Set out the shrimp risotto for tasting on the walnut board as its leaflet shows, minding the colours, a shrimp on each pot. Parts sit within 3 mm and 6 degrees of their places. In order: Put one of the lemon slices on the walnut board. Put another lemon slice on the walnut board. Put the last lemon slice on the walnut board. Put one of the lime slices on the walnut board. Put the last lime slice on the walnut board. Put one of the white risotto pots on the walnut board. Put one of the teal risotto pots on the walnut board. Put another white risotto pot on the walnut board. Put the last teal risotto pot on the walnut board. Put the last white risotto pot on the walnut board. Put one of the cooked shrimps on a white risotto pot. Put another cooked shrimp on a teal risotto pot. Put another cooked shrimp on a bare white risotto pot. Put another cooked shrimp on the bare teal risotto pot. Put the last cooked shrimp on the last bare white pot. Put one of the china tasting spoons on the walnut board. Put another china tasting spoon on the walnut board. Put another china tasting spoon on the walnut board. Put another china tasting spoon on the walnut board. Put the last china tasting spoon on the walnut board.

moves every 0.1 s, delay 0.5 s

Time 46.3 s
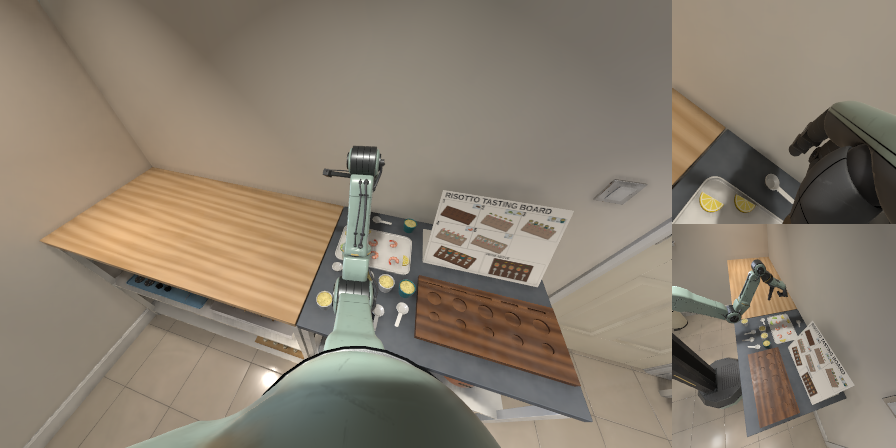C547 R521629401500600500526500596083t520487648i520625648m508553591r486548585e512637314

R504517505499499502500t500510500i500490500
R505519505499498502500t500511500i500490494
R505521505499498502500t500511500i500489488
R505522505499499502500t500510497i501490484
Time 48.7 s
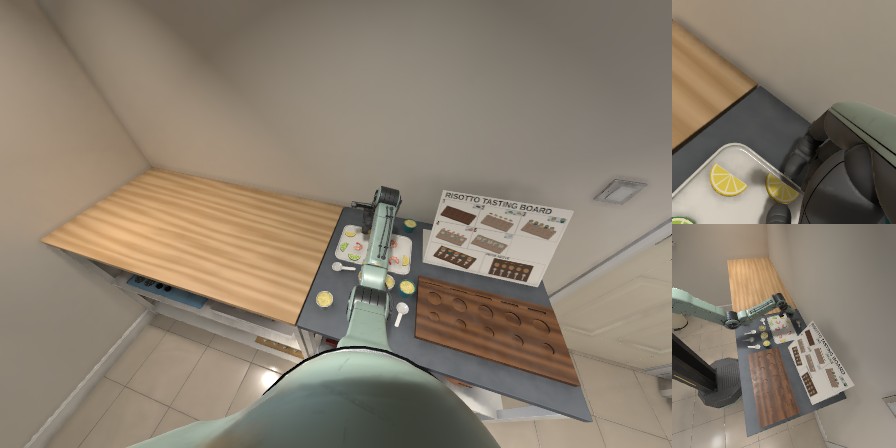C547 R531677412483598487512515598017t523530629i523581630m508552590r486548580e521640309

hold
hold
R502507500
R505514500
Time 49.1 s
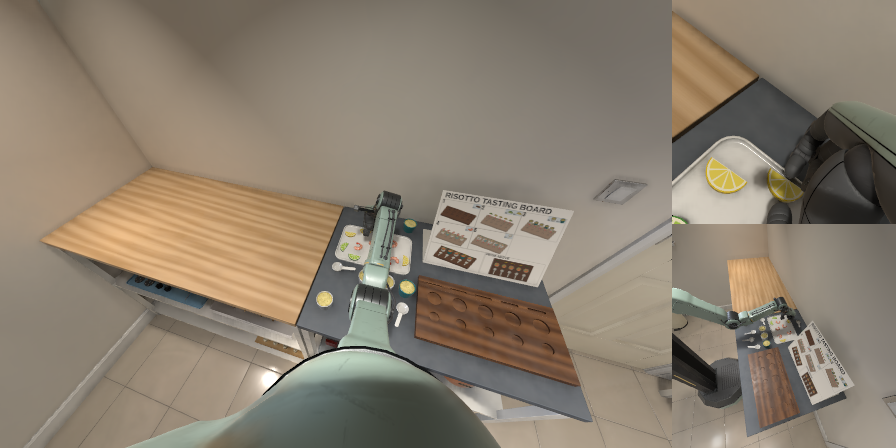C547 R533684414481597487511516598016t522532629i523581630m508552590r486548580e523640309

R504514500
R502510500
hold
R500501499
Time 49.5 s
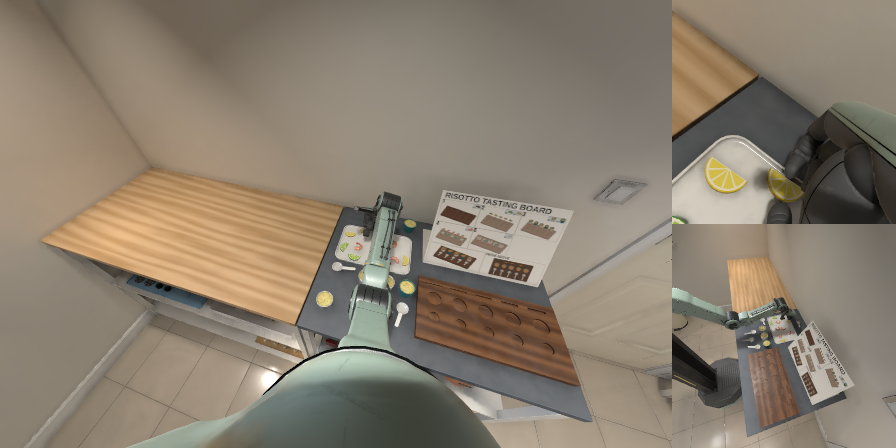C547 R533684414481597487511515598016t522532629i523581630m508552590r486548580e523640309

hold
hold
hold
R500501500
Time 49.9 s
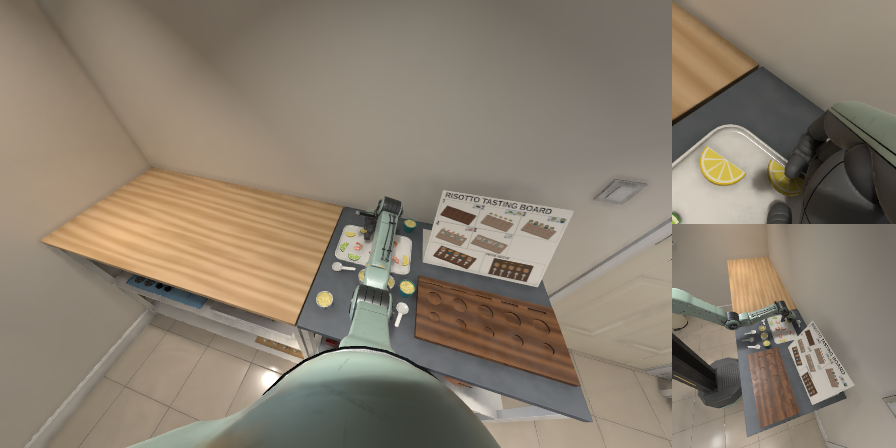C547 R534690414481597487511516598016t522532629i523581630m508552590r486548580e523640309

R499502500
R499502500
R500502500
R501502500
R500502500
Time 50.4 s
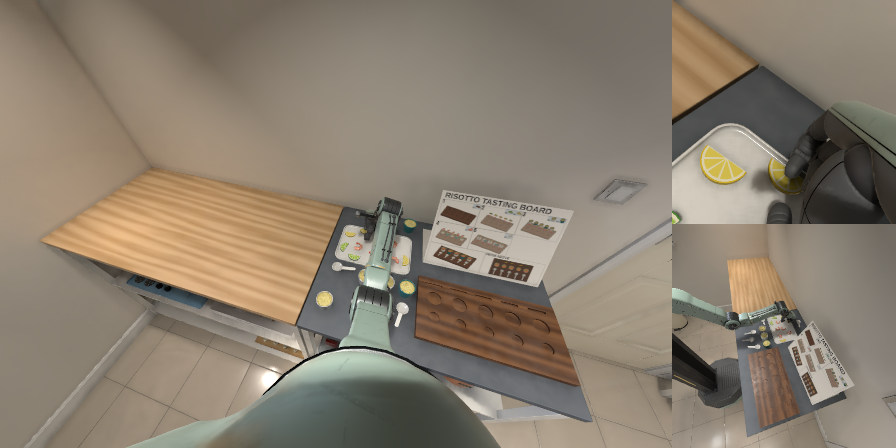C547 R534690414481597487511515598016t522532629i523581630m508552590r486548580e523640309

R500502500
R500502500
R500502500
R500502500
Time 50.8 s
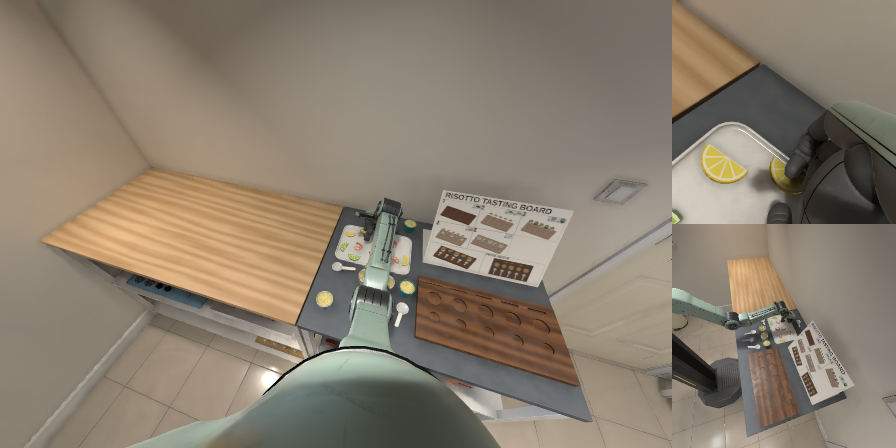C547 R534691414481597487511516598016t522532629i523581630m508552590r486548580e523640309

R500502500
R500502500
R500503500
R500503500
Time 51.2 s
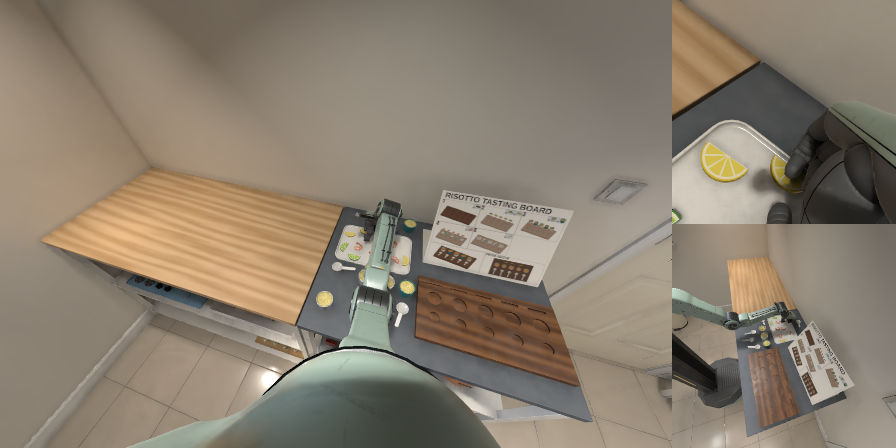C547 R534692414481597487511515598016t522532629i523581630m508552590r486548580e523640309

R500504499i499501501
R500505499
R500500500500500500500i499502502
R500500500499500500500
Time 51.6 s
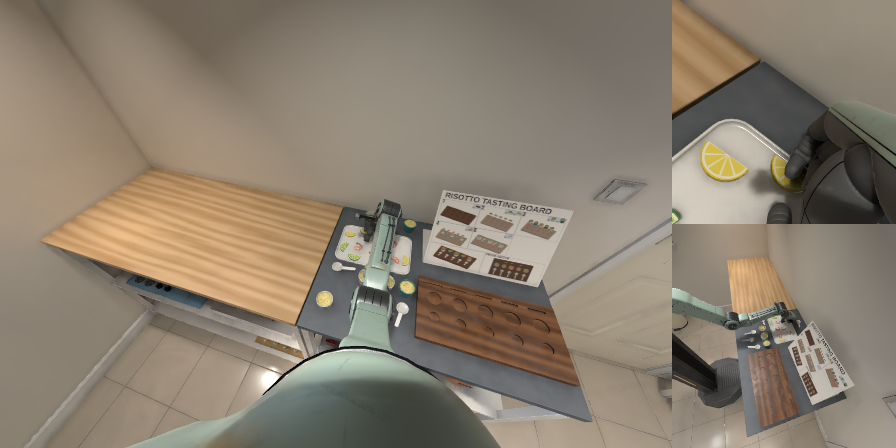C547 R534692414481597487511515598016t522532629i523581630m508552590r486548580e523640309

Ri499502502
hold
Ri499502501
hold
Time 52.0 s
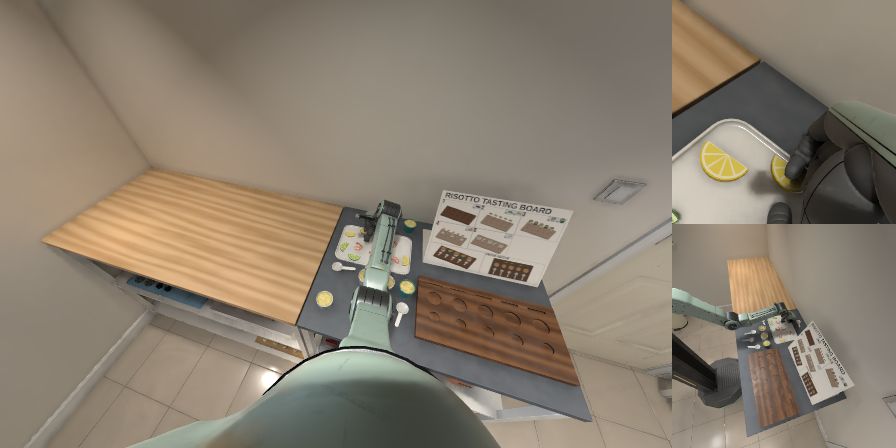C547 R534693414481597488511515598015t522532629i523580629m508552590r486548580e523640309

hold
R500501499i499502501
hold
hold
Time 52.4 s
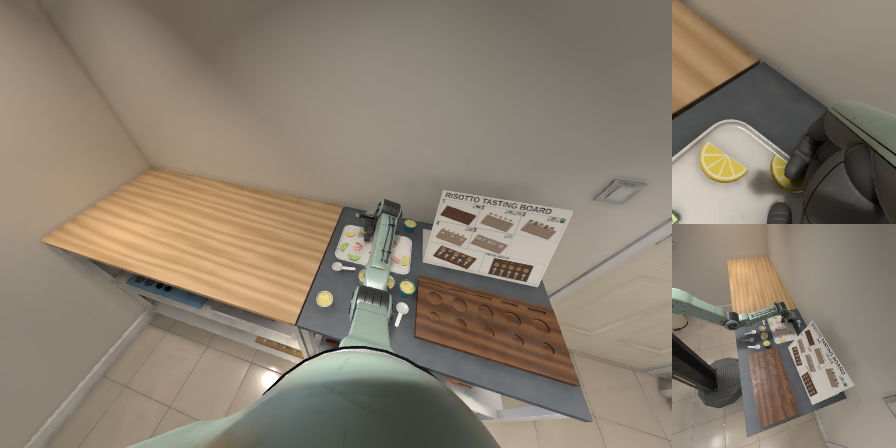C547 R534692414481597487511515598015t522532629i523581631m508552590r486548580e523640309

R499502497
R499502495499500500500
R498502492
R497503489
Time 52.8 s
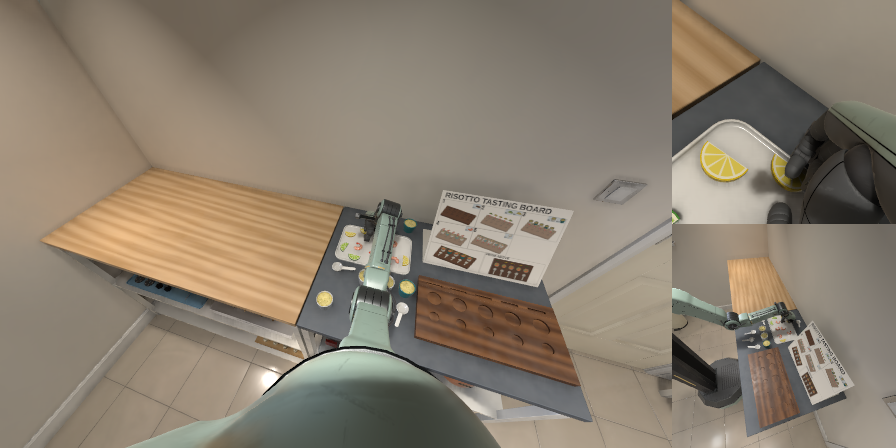C547 R534692414481597487511515598016t522532629i523581631m508552590r486548580e523640309

R497503489
R497502492
R498503495i500499500
hold
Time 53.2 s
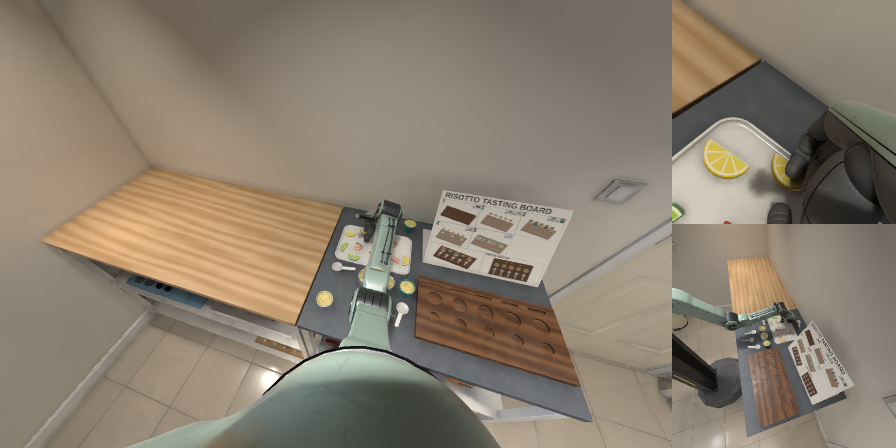C547 R534692413481597487511515598016t522532629i523582631m508552590r486548580e523641308

hold
hold
hold
hold
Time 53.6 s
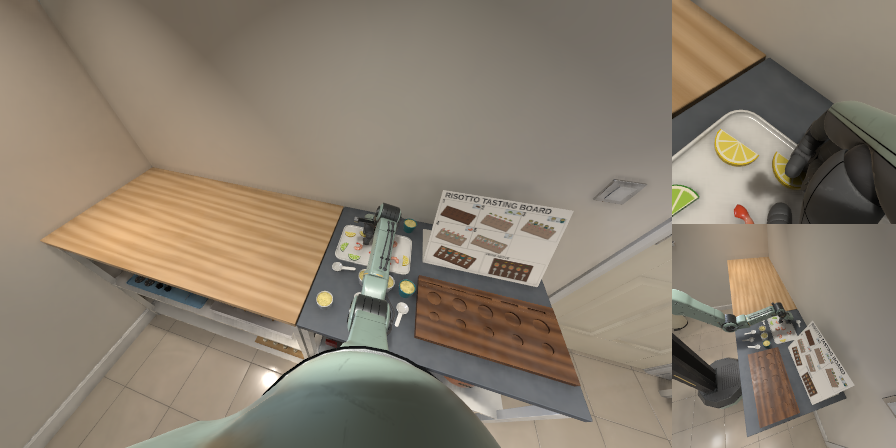C547 R533692409481597487511515598016t522532629i523582631m508552590r486548580e522644304

hold
Ri500501500
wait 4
Ri499501501
hold
hold
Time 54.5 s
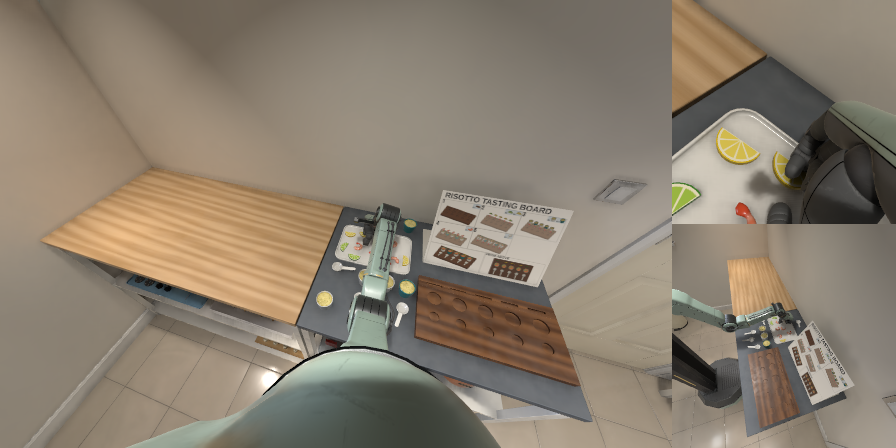C547 R533692409481597487511515598016t522532629i523581630m508552590r486548580e522644304

Ri499501502
hold
hold
hold
R500502500
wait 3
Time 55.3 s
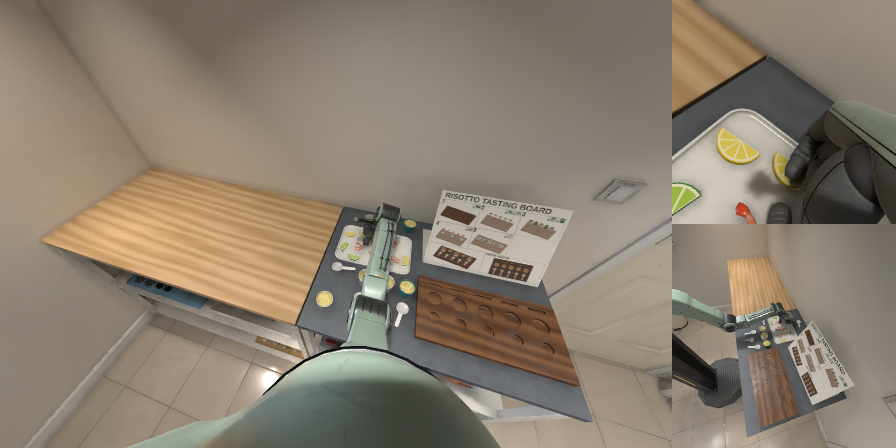C547 R533692409481597487511515598016t522532629i523581631m508552590r486548580e522644304

hold
hold
hold
hold
Ri499502500
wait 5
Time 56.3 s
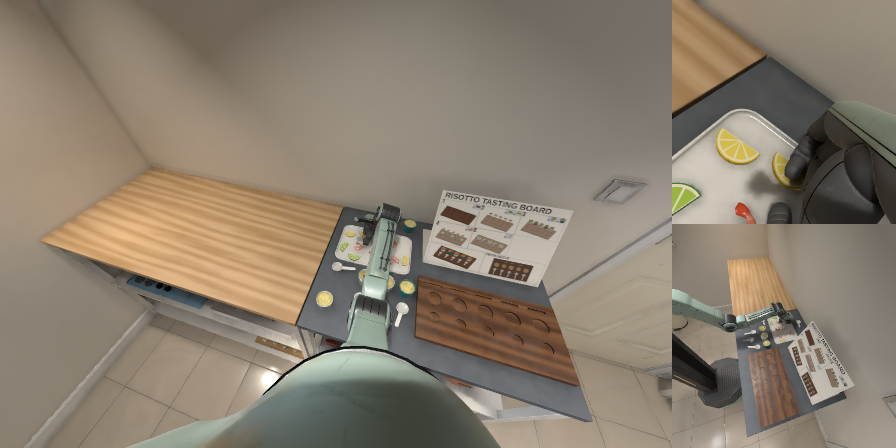C547 R533692409481597487511515598015t522532629i523581631m508552590r486548580e522644304

hold
hold
hold
hold
Ri499501501
